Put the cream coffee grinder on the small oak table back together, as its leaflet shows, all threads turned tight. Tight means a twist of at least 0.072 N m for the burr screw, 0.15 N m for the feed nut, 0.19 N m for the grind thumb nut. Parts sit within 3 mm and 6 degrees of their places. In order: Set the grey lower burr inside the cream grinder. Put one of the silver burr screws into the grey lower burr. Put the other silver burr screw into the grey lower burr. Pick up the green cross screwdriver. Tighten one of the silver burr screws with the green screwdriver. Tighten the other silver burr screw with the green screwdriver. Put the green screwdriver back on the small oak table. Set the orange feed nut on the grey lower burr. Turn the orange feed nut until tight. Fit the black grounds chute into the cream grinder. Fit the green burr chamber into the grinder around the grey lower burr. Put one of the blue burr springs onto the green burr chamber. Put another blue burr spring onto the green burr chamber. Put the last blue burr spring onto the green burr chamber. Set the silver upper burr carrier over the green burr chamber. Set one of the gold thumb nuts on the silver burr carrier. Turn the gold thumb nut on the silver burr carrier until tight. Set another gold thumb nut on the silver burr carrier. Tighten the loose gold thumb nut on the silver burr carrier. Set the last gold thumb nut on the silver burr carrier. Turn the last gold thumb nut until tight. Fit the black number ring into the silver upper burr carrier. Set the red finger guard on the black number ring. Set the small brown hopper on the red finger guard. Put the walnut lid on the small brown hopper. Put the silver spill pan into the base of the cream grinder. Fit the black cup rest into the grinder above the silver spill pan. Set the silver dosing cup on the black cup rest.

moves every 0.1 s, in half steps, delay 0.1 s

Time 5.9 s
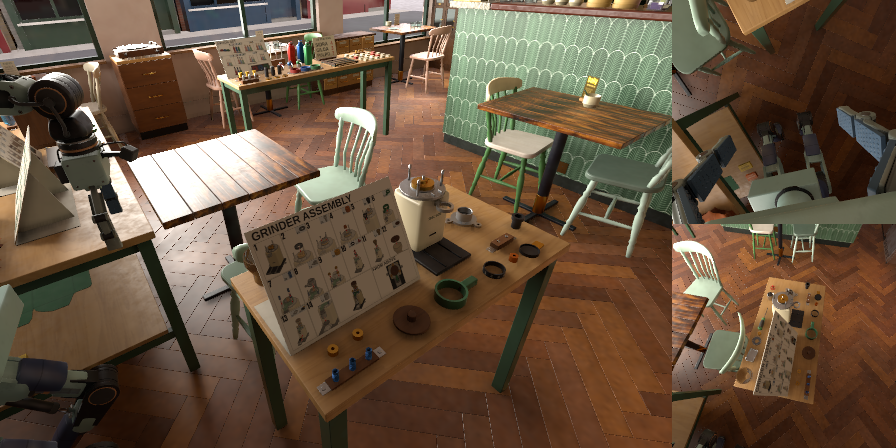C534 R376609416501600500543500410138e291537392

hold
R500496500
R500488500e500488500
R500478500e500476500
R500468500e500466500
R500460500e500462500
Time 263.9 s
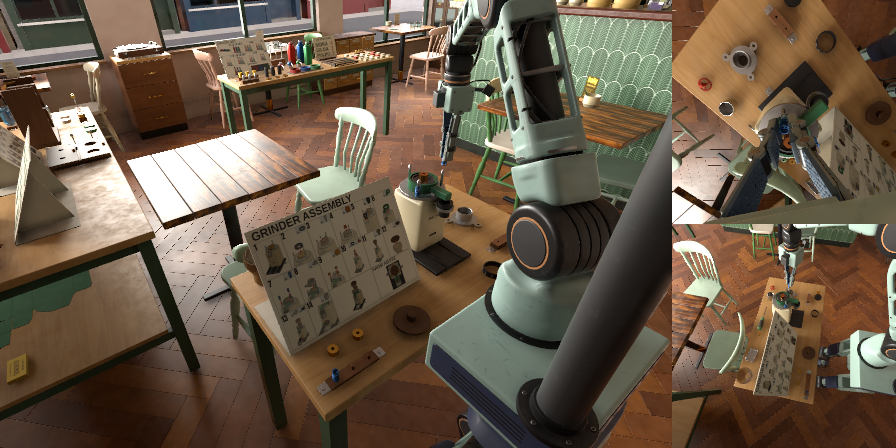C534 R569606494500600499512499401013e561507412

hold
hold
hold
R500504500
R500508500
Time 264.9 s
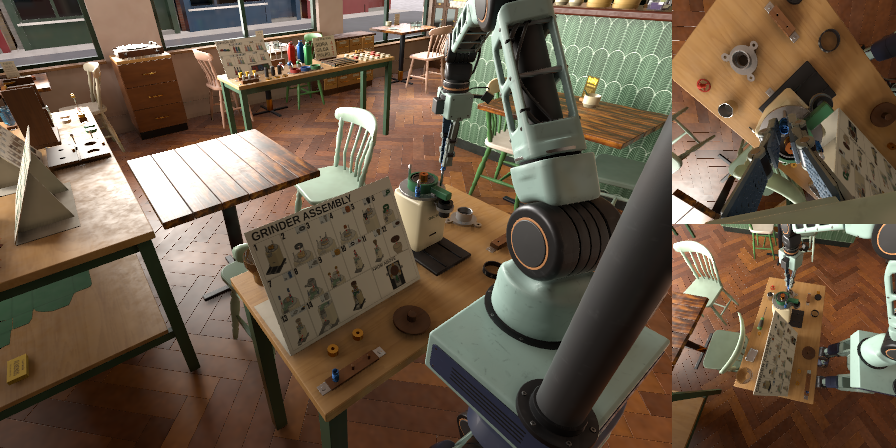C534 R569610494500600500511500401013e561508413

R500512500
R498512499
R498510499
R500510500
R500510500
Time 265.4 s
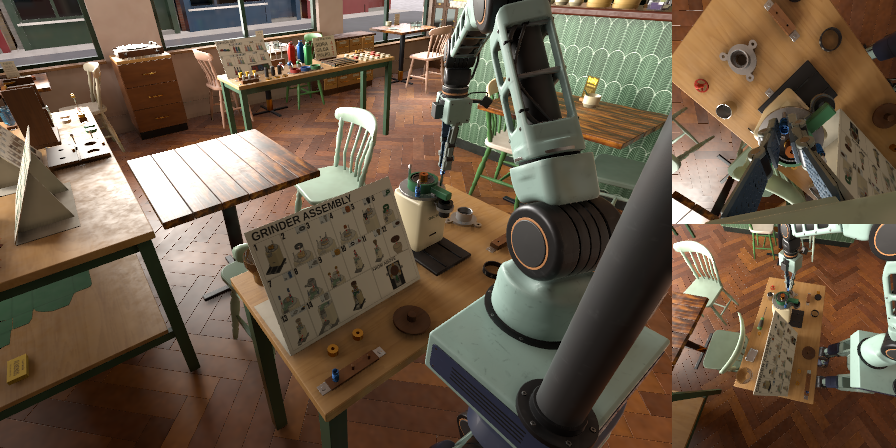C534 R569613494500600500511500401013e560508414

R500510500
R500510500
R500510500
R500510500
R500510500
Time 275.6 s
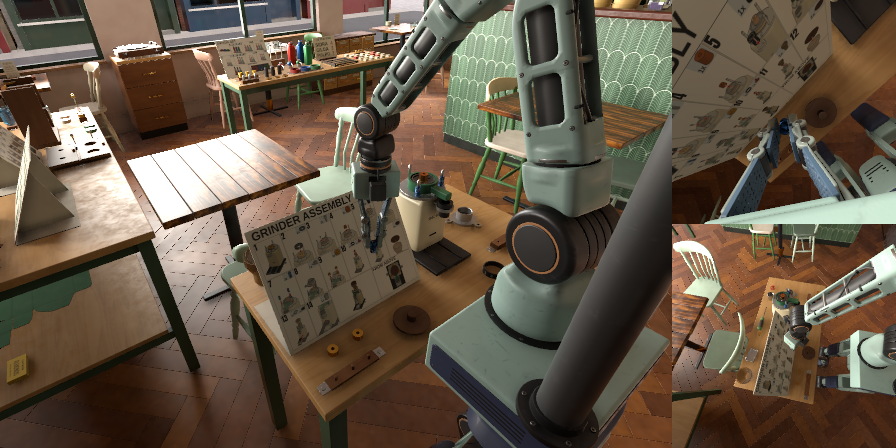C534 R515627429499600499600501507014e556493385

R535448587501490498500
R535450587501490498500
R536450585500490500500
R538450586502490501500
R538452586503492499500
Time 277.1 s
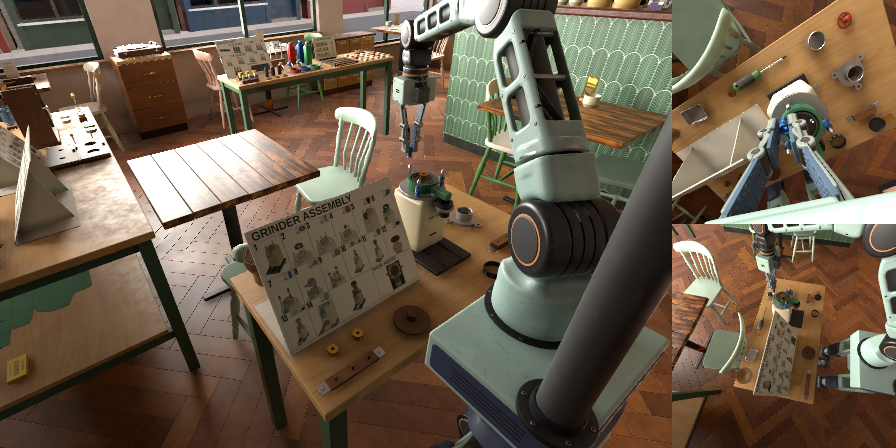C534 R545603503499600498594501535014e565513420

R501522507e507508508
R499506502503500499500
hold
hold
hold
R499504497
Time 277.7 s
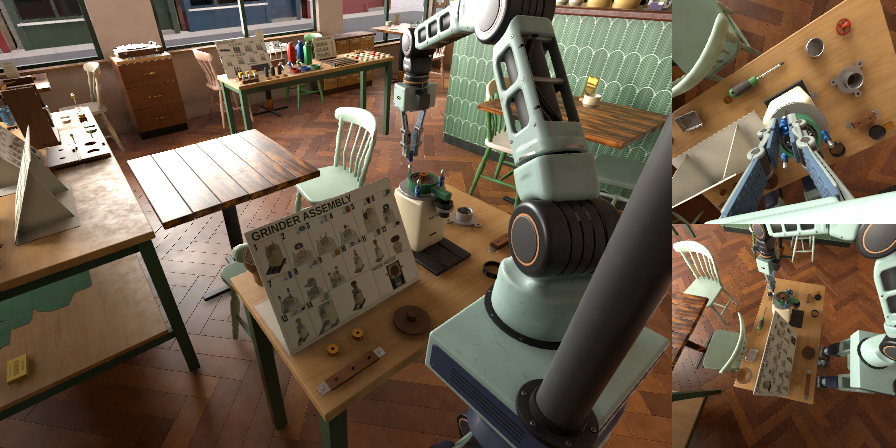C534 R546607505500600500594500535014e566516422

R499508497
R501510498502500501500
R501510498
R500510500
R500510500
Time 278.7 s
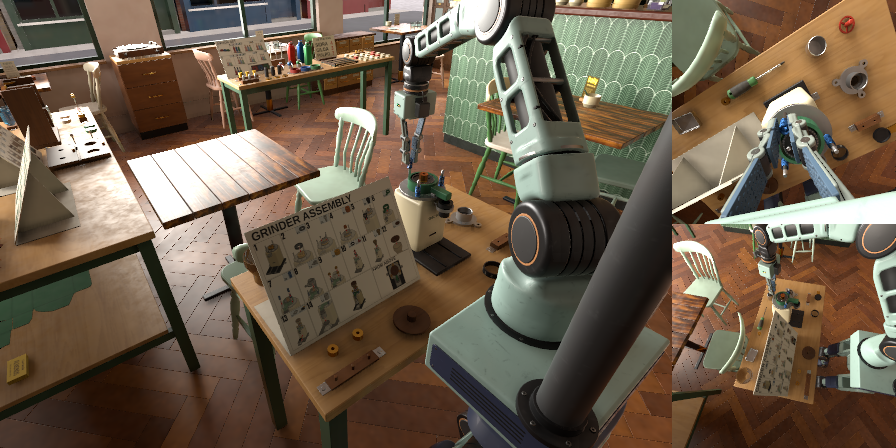C534 R546613505499600501594500535014e567516423

R500512500
R500510500
R500510500
R500510500
R500510500
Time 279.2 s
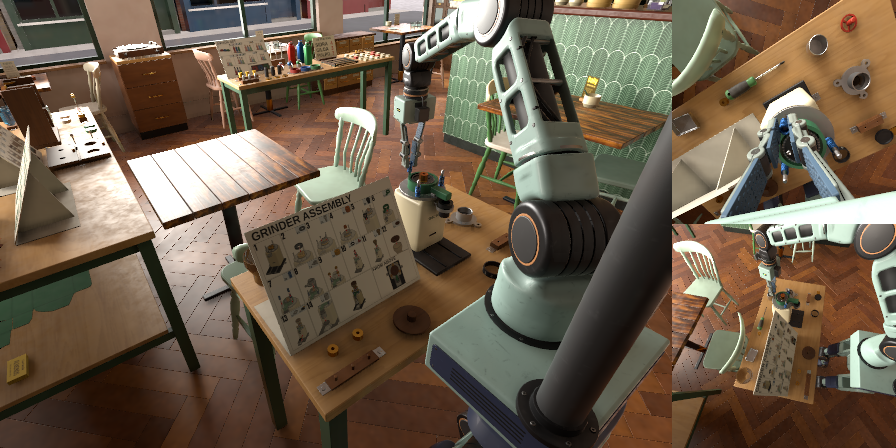C534 R546616505499600501594500535014e567517424

R500510500
R498510499
R500510500
R500510500
R499512502
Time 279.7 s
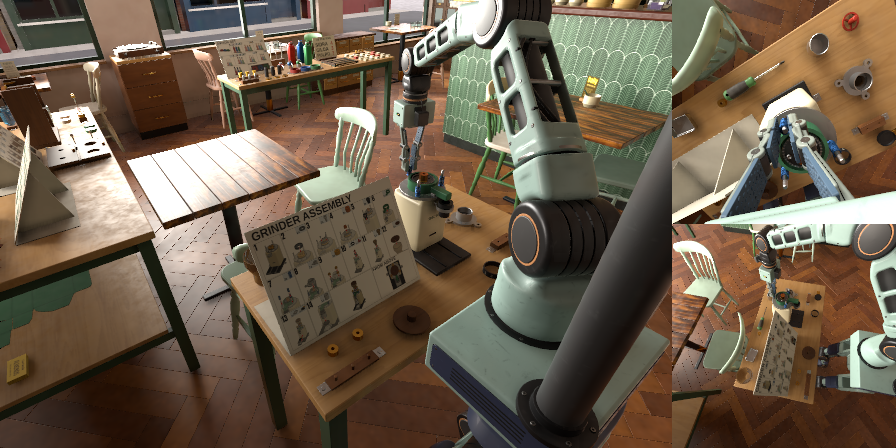C534 R546618505499600501594500535014e566518424

R499512502
R500510500
R500508500
R500508500
R498508499
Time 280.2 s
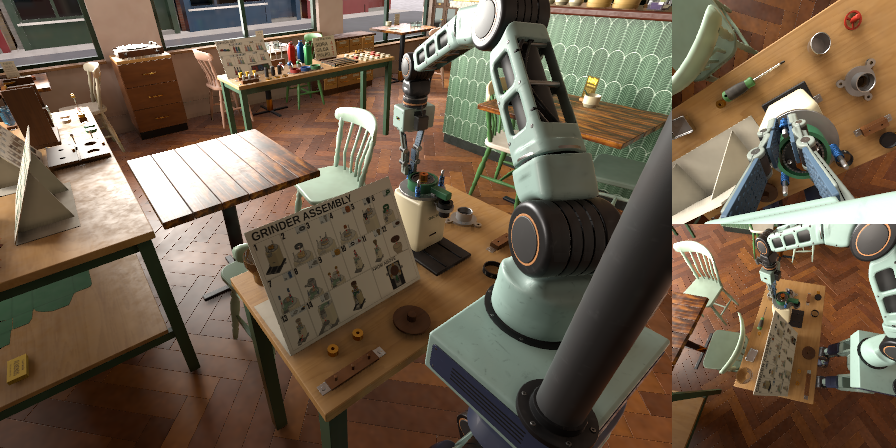C534 R546621505499600501594500535014e566519425

R500506500
R500504500
hold
hold
R500502500500500500510
R500502500500500500509
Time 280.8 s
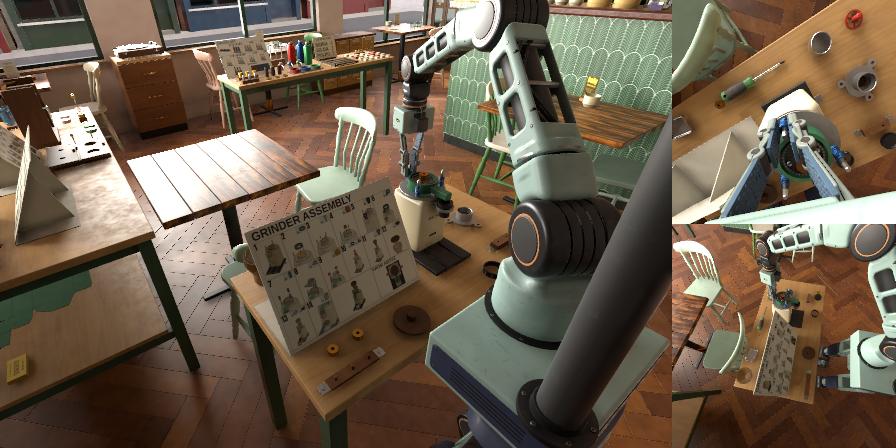C534 R546622505499600501594500535014e566519425

hold
hold
hold
hold
R500478500
R502458501500498500540
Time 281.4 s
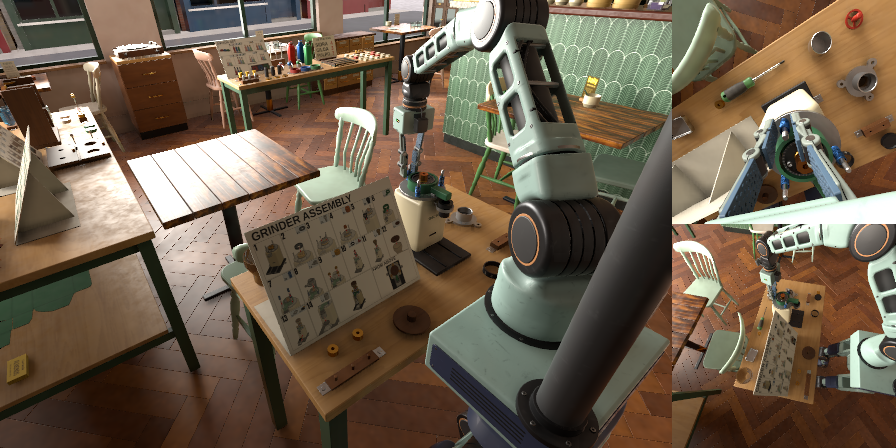C534 R546622505499600501594500535023e566519425

R520450506500492500540
R543456512498486499540
R573466521498476499540
R592482527500468500500
R600504529500464500500
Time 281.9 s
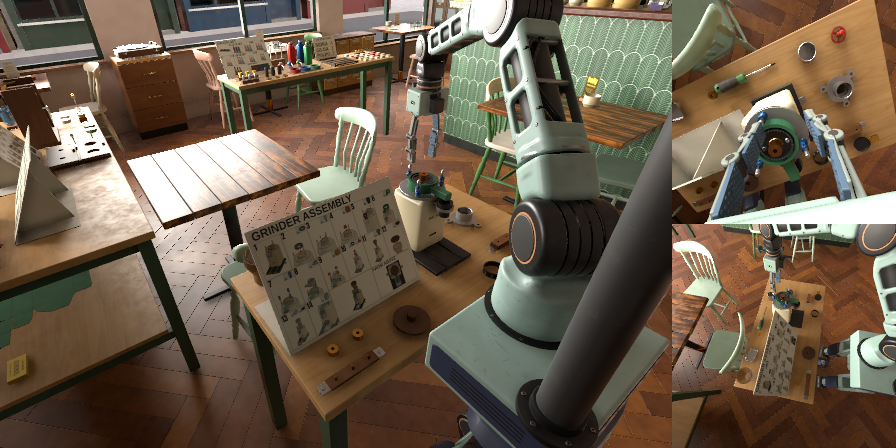C534 R558611508500600501588500548068e571517424

R598524530500462500500
R582552526498462499500
R570576522500462500500
R559588518500464500500
R555590516501466498500
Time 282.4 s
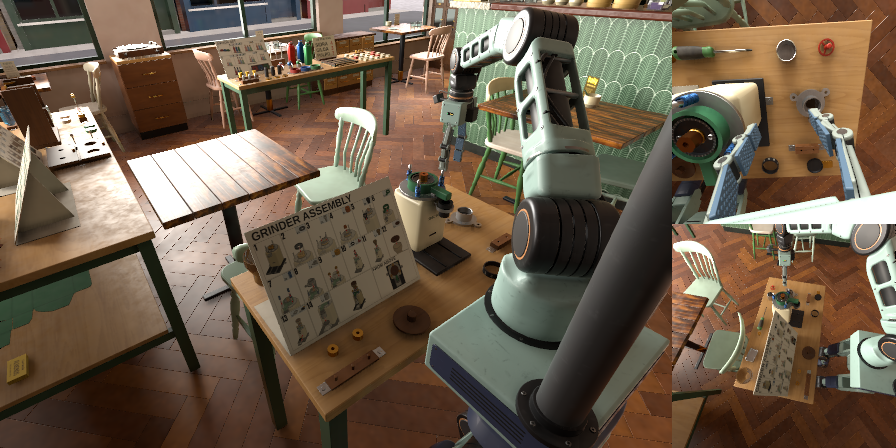C534 R581623516500600500565500576074e583527431

R551592516501466498500
R551592516500466500500
R553592515502468501500
R550588513503470499500
R531570510503480499500
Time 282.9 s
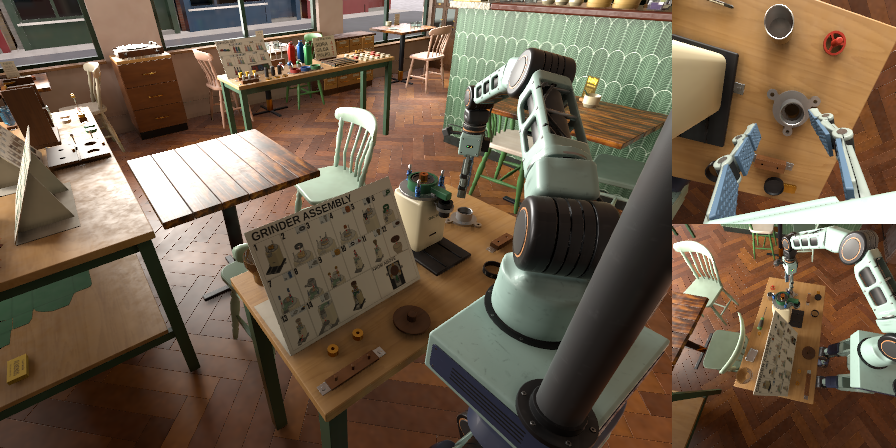C534 R596649520500600499537501593074e592545438

R513550505501490498500
R504526500
hold
hold
hold
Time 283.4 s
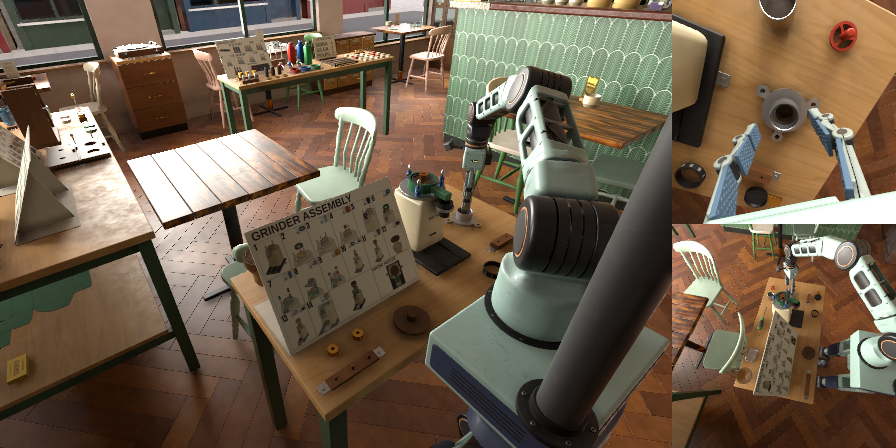C534 R599658521501600500530500595074e594553441

hold
R502520501
R504540500501500503500
R503550499
R502544501
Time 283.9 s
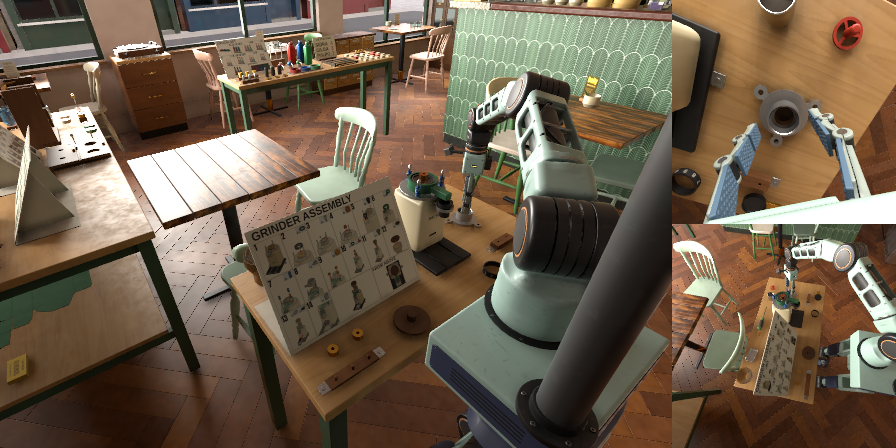C534 R599664521500600500530500595074e594556441

R499534502
R500524500
R500512500
hold
R500500500
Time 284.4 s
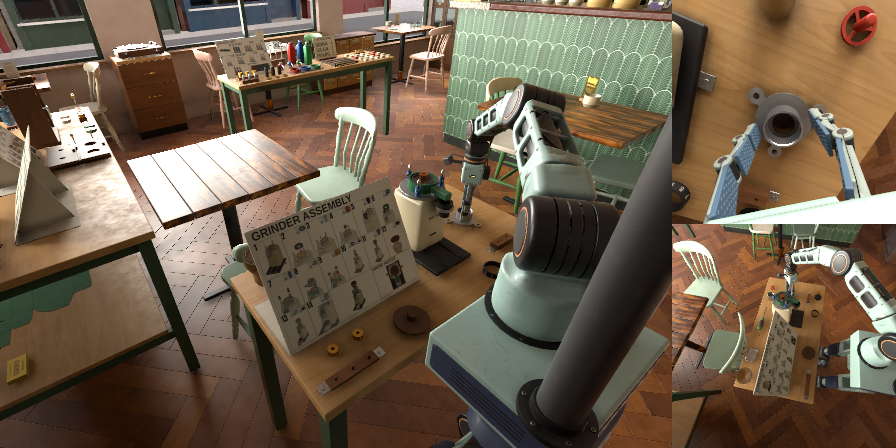C534 R599671521499600500531500595074e595562442

R500500500500502500470
hold
R500500500
hold
hold
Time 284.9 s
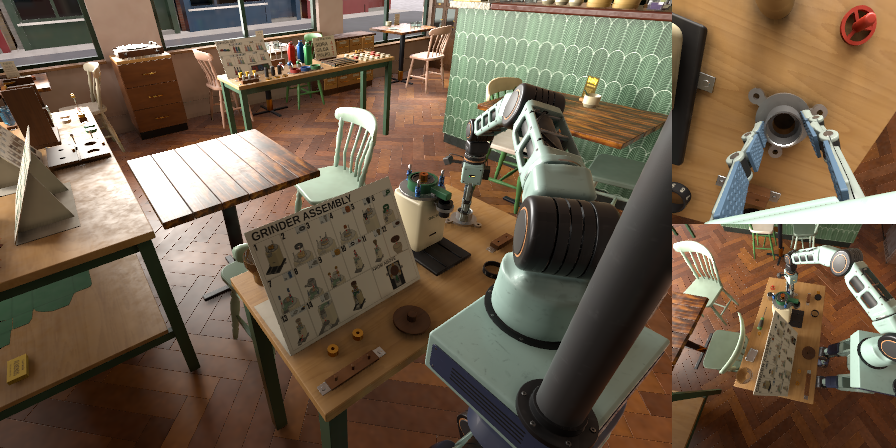C534 R599671521499600500531500595052e594562442

hold
hold
hold
R500480500501500498490
R496456500501502498500
R482428499502514501500
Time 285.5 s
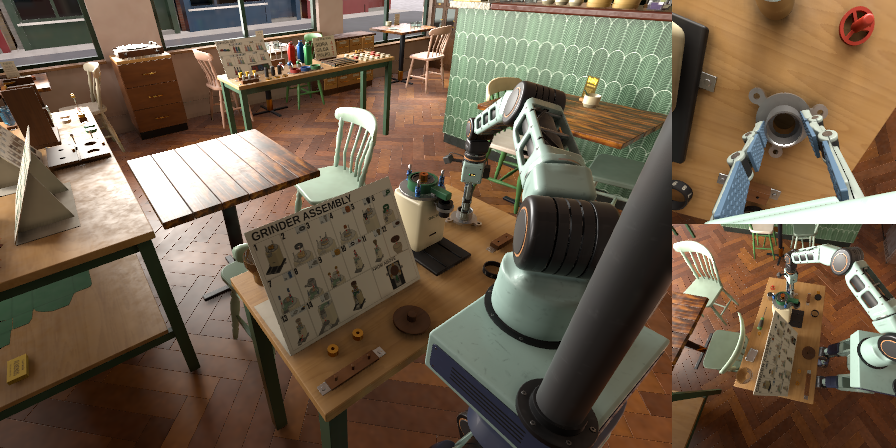C534 R599668521500600500532500595051e594560442

R468414496500526500500
R459404496498532499500e481438485
R454402498500534500500
R455400499500536500500
R454400496499536502500
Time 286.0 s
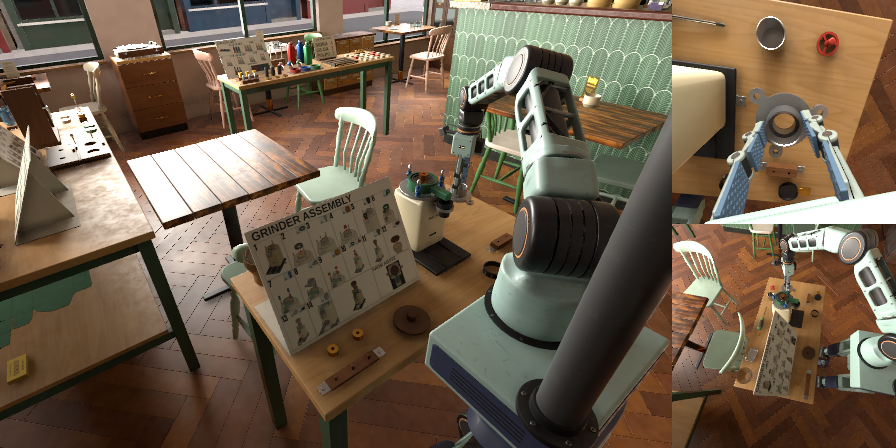C534 R589644520500600501556499583051e590543438

R452402497499536502500
R454404496498536499500
R454400498498536499500
R454404493500536500500
R448414479500538500500
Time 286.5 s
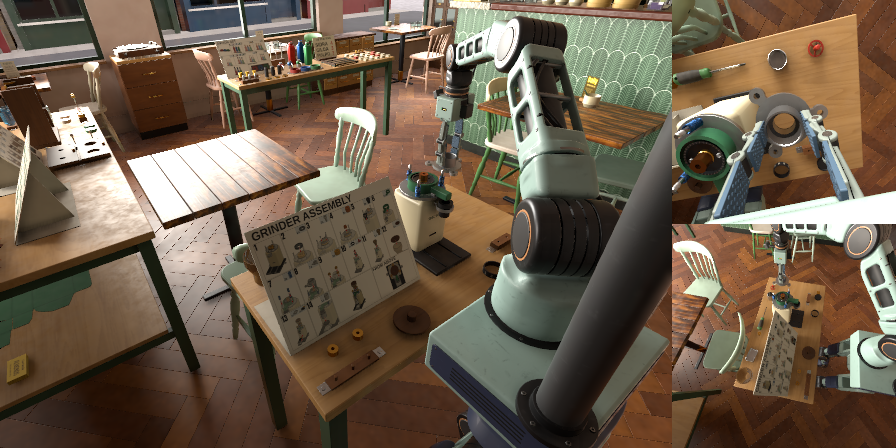C534 R576617519500600501581499559051e581530433

R442424460500542500500
R440448438500542500500
R441472420500540500500
R445490413498536499500
R449500418497532501500
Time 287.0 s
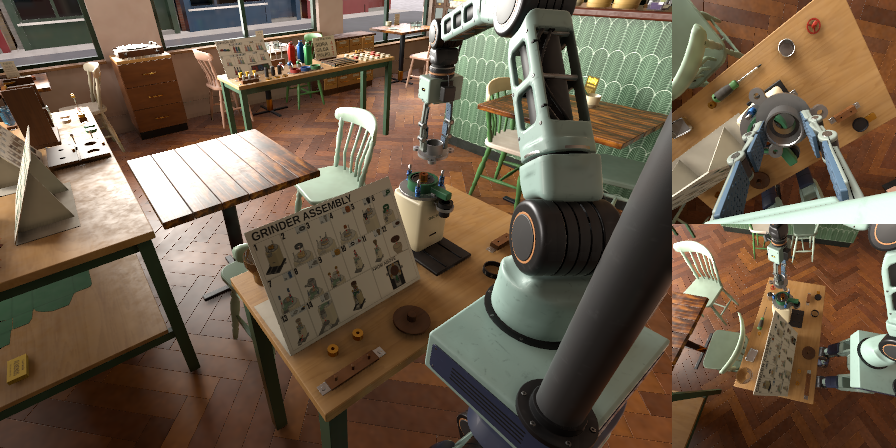C534 R561603503501600502597499524051e573513420

R469518444497522501500
R486530472499510502500
R495522493
R498506499500502500500
hold
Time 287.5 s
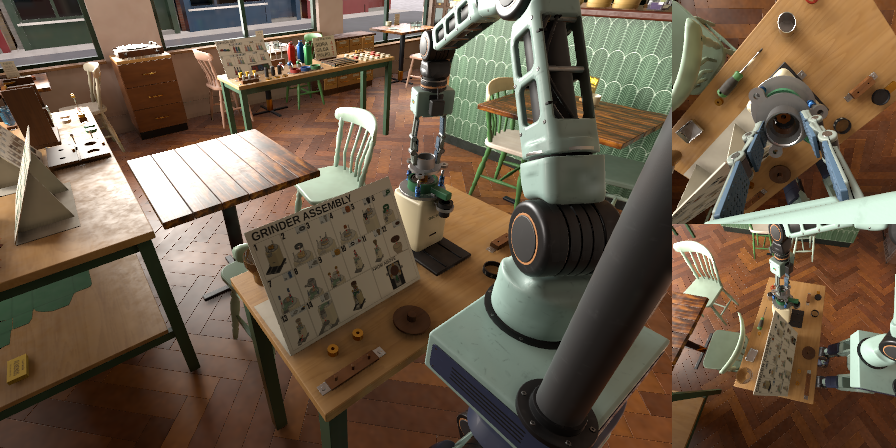C534 R554607493500600501600500510051e569506412

hold
hold
R498502499500498500500
R498508499
R499510497
R501510498
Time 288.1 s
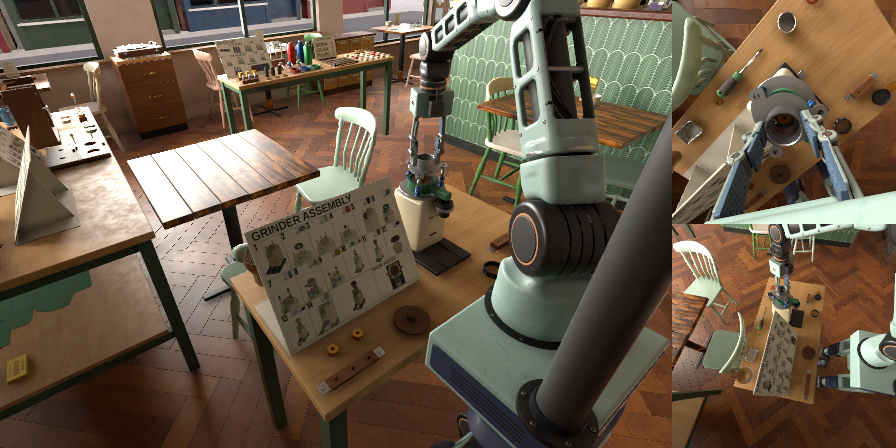C534 R554608493500600501599500510051e569506412

R500508500
R500510500
R500510500
R500510500
R500508500
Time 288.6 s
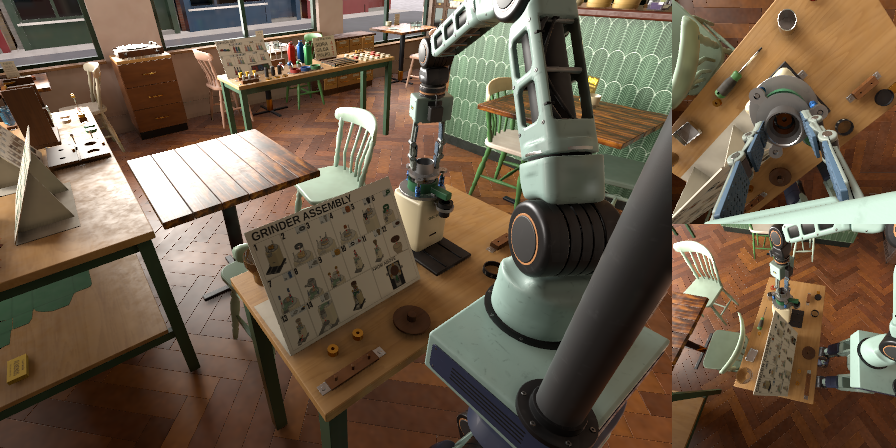C534 R554611493500600501599500510051e569507413

R500508500
R500506500
R501506498
R501504498
R500504500
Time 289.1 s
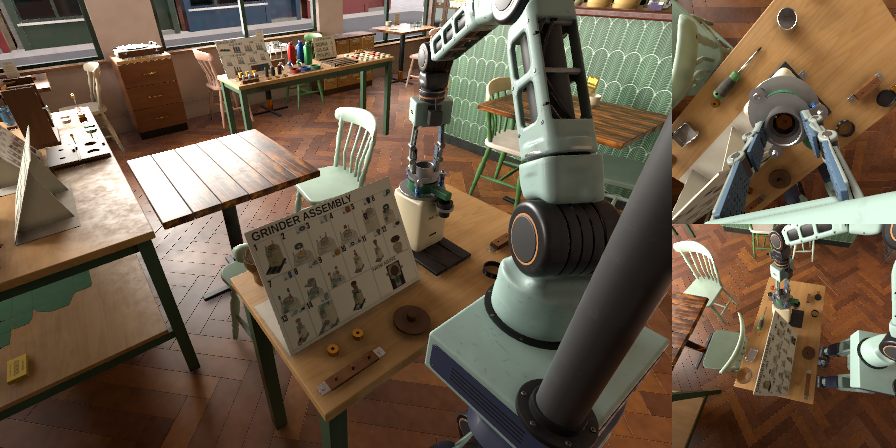C534 R554614493500600501599500510051e569507414

R500502500
hold
hold
R500502500498500499510
R500500500498500499509
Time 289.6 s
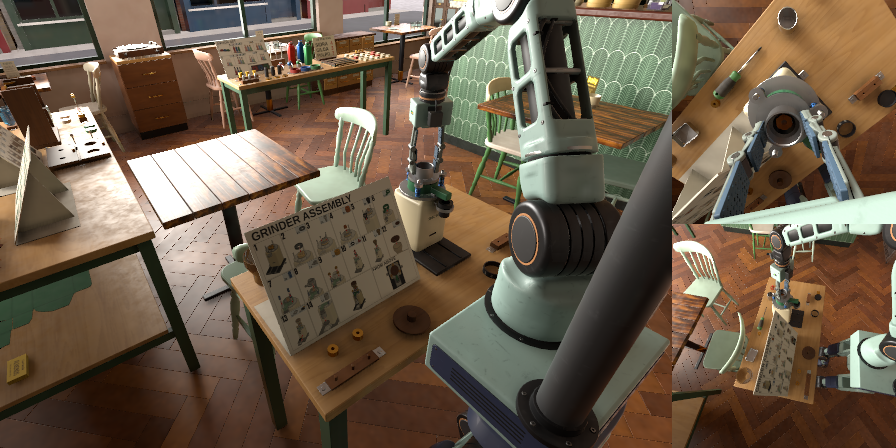C534 R554614493500600501599500510052e569507414

hold
hold
hold
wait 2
R500478500
R498458499501500503488
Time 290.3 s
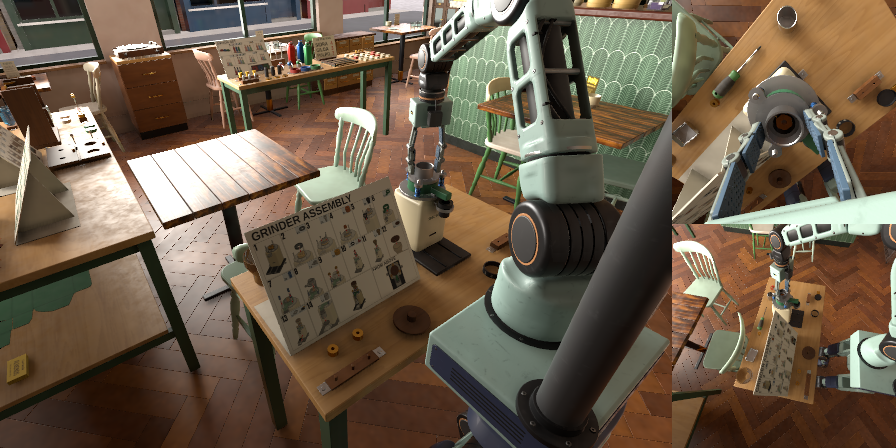C534 R554614493500600500599500510061e569508414

R491448486
R484452471500502500500
R464470444
R450492421498504499500
R444508411498506499500
